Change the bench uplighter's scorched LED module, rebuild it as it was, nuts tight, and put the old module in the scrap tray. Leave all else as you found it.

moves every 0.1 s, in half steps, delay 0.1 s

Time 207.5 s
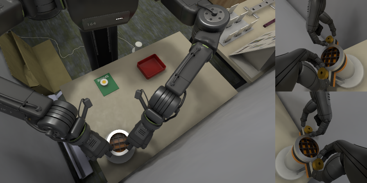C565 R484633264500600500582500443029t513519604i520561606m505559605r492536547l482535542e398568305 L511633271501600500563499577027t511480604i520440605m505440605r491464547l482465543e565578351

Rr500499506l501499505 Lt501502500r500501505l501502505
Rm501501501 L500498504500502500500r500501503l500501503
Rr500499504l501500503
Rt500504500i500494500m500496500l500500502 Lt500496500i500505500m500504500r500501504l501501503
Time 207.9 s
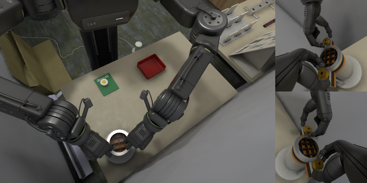C565 R484633264500600500582500442030t513518604i520561606m505560605r492534553l482533548e398568305 L511633271500600500570500572030t512482604i520439605m505439605r491465551l482466547e565580351

Rm500495500
R500498504499498502500t500504500i500494500m500495500 L502498501500498500500i500505500m500504500
Rt500504500i500499499m500496500 Lt500497500i500503500m501500500l500500501
R500498504500492500500i499496499m500499499 L499498502500494500500t500497500i500501500
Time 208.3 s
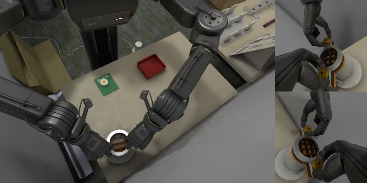C565 R484633264500600500582500442023t513522604i520557606m505556605r492534555l482533550e398568305 L511633271500600500570500572023t513479604i520444605m505442605r491466555l482468549e565580351

R501498503500486500500t501509498i499493498m500496498r500500498l500500498 L499498502500486500500t500498500i500502500m500502500e496488498
R501498503500466500500t501510497i499491498m500495498l501500498 L499498502500464500500t501492498i499505498m499505498r500500499l500499499
R499496502500442500500i499492498r500500497 L499496502500436500500t501485495i499509497m499508497r500500497l501500498
R499494502500446500500t502511497i499491498m500494498l501501498 L499496502500412500500t502483495m500508497l501500498
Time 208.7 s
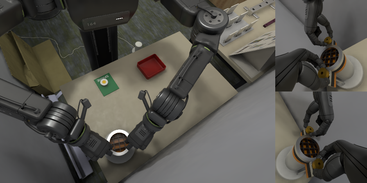C565 R484633264499600500586501449020t512524604i520556605m505555605r492534554l482533548e398568305 L511633271500600500563500577021t513478604i520445605m505443605r491466555l482467550e565578351

R499492502500478500500t502512497i498490498r500500498 L499494502498398499500i499508498l501500498e463430489
R500492504498506499500t502514496i498489497m499493497r500500498l500500498 L499494502498392499500m500508498r500500498l501500498
R500492504t502516495i498488496m499492497r500500498l500500498 L499494502497390501500i498508498r500500498
Rt502513496i499490497m499494498r500500498 L499494502497416501500r500500498l500500498e449476481
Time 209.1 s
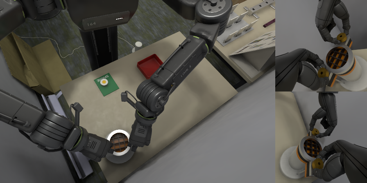C565 R484633264499600500594501466019t512524604i520556606m505555605r492534552l483534546e398571304 L511633271500600501516499599019t513476604i520446605m505444605r491466552l483467547e561567350

R501496503500504500500t502515495i499489497m500494498r500500498l500500498 L501492503497464501500
Rt502516495m500494498r500501498 L501492503498500499500r500500498l500500498
Rl500501498
Rt502510498i498491498m500496499r500501499 L501496503500508500500
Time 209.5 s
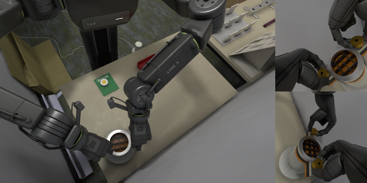C565 R484632264500600500593500462018t512524604i521556606m505554605r492534549l482534544e398570305 L511632270500600499485501599019t513476604i520446605m505444605r492467550l482467545e556564348

Rr500501499
L501498503t501485495r500499499l500499499
Rt502509497i498492497m500497499
Rt501507498i498494498m500499499r499501499 L501496503
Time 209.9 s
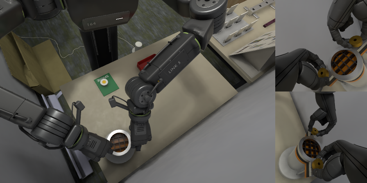C565 R484632264500600500593500462019t512523604i521555606m505554605r492535548l482535543e398570305 L511632270500600500488500599019t513476604i520446605m505444605r492467549l482467544e556564348

R500490504t501505499r499501500 L500486504
R498480504t501508498i499493498l500500501e502490501 L502474505
R494472508500494500500t501511497i499492498m500497499e496492503 L507462512500496500500r500499499l500499499
R488476516500488500500t502512497e488494506 L517462521500490500500
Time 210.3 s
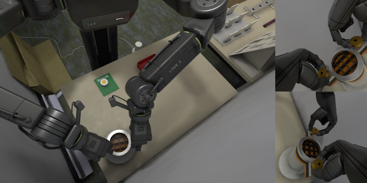C565 R484631264500600500593500462020t512523604i520556606m505554604r491536548l482535543e398570305 L511630270500600500488500599018t512476604i520446605m505444605r492466548l482466543e556563349

R477494531500480500500t502512497i499491498m500496500r500500499l500500499 L532490540500484500500
R467514542500474500500 L549526556500480500500
R458538551500468500500m500496499 L560560570500478500500r499499500
R456558556500466500500 L566578580500476500500e553524527
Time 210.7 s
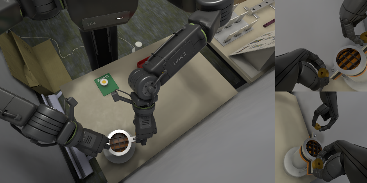C565 R481630268500600500596500471019t512524604i521555606m505554605r491536547l481535543e394570306 L515628275500600499481501598018t512476604i520446605m505444605r492465547l482465543e561560352

R456576555500464500500t501509498i498492498m500498499 L571586584500474500500e553528529
R459590549500464500500t501507498i498493498 L572588587500474500500e551536528
R469600538500464500500m500499499 L572588587502476501500e552540531
R477606529502466501500t502506498i499494498r500500501l501500501 L570590586502476501500e551546533
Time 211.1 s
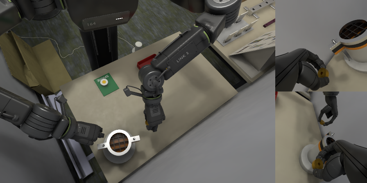C565 R473641276500600500600500491019t512523604i520555606m505554605r491536547l481535542e387577309 L527642288500600499467501594018t512476604i520446605m505444605r491464547l482465542e570564357

R486610520502466501500t502508498 L569594583502476501500e552566536
R494608513500468500500t502512497i499492498m500497499 L564596579501476498500e549580537
R498596508500472500500t502515496i499490497m500496499 L551598562501478498500
R500582504498478499500t502517495i498489497m500495498r500500499 L533594542501482498500
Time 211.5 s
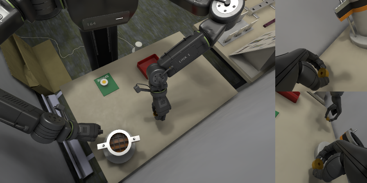C565 R470659279500600501599500511020t513523604i520555606m505554605r491536548l482535543e388586308 L538657302500600499454500589018t512476604i520446605m505444605r491464547l482465542e579574363

R499560502498486499500t502517494i498488496m500494498 L518576522
R499542502t502517495r500501499l500500499 L506554512500494500500
R499522502t502514496i498489497m500496499 L502528505
Rt502511497i498491497m500497499
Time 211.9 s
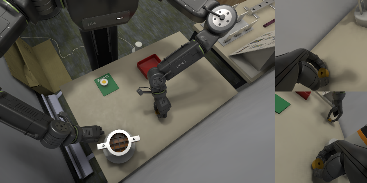C565 R470671280500600500598500521018t512524604i520555606m505554605r491536547l482535543e392593307 L542671307500600500447500585018t512476604i520446605m505444605r491464547l482465542e581585364

hold
Rt502510497
Ri499492498m501498499
Rt502511497i499491498
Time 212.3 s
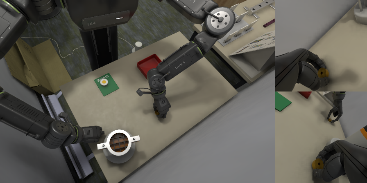C565 R470672280500600500598500521019t512523604i520555605m505554605r491536547l482535542e392594307 L542672307500600500447501585018t512476604i520446605m505444605r491464547l482465542e580586364

Rt502512497m500497499
hold
R502498501
hold
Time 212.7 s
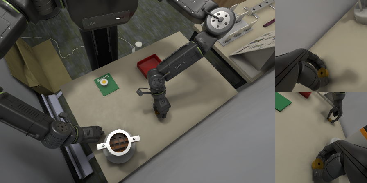C565 R470672280500600500598500521019t512523604i520555606m505554605r491536547l482535542e392594307 L542672307500600500447500585018t512476604i520446605m505444605r491464547l482465542e580586364

hold
hold
Rt502509498i499493498m500498499 Lt501489497i499506498m500506498
Rt501503500i500498500m500499500 Lt500496499i500502499m500502499
Rt500499500i500501500m500501500 Lt500501500i500499500m500499500
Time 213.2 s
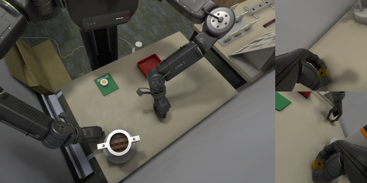C565 R470672279500600500598500521019t512523604i520555606m505554605r491536547l482535542e393594307 L542672307500600500447500585019t512476604i520446605m505444605r491464547l482465542e580586364

Rt500499500m500502500 Lt500501500i500499500m500499500
Rt500498500i500502500m500502500 Lt500501500i500498500m500498500
Rt500498500i500503500m500503500 Lt500502500i500497500m500497500
Rt500495500i500506500m500505500r500499501l500500501 L499500502t500504500i500496500m500496500
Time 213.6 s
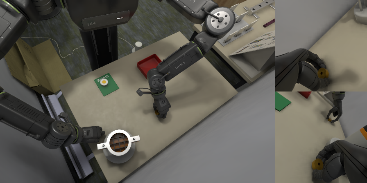C565 R470672279500600500598500521023t512521604i521557606m505556605r491536547l482535542e393594307 L542672307500600500447500585022t512478604i520444605m505442605r491464547l482465542e580586364

Rt500497500m500505500r500500503l500499503 Li500496500r500500501l500500501
Ri499502499r500499504l500498505 Li500497500l500501503
Rr500497504l500499503 Li500498500r500502505l501502503
Rr500498504 Lr500501503l500501503
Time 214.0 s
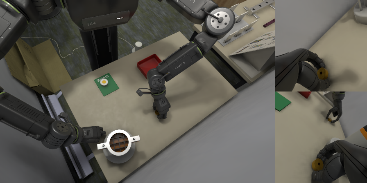C565 R470672279500600500598500521032t512518604i520562606m505561605r492536550l482534545e393594307 L542673307500600500447500585030t512482604i520440605m505439605r491464548l481465544e580586364

Rr500499504l501500501 Ll500500502
R499496502 L501496503r500500502l500500501
R499480502l500500501 L501478503l501500501
R501456503500502500500r500500501l500500501 L498456499500502500500l501500501e504470502
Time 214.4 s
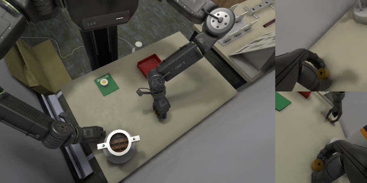C565 R470672279500600500598500521032t512517604i520561605m505561605r492534554l482533547e392594307 L542673307500600500447500585031t512482604i520439605m505438605r491466551l481467547e580586364

R501430503502514501500l500500501e483458503 L488428488497506501500r500500502l501500501e502450501
R501412503503530499500l500500501e474446508 L478406472497512501500l500500501
R499402502504548497500l500500501e465436514 L460400453495520502500r500500502l500500501
R499398502504562495500l500500501e461434521 L449404436495526502500l500500501e489462490
